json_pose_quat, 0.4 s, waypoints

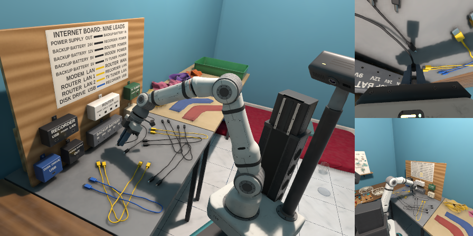R 397 -481 823, 53 -9 -84, 19 98 1, 11. Base. Camera 833 342 1457, -61 -64 -47, -76 64 10
{"arm": {"position": [0.397, -0.481, 0.823], "rotation": [0.278, 0.091, 0.956, -0.023], "gripper": 0.011}, "base": [0.000, 0.000, 0.000]}

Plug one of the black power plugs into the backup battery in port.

{"arm": {"position": [0.419, -0.485, 0.830], "rotation": [0.256, 0.342, 0.899, -0.096], "gripper": 0.000}}
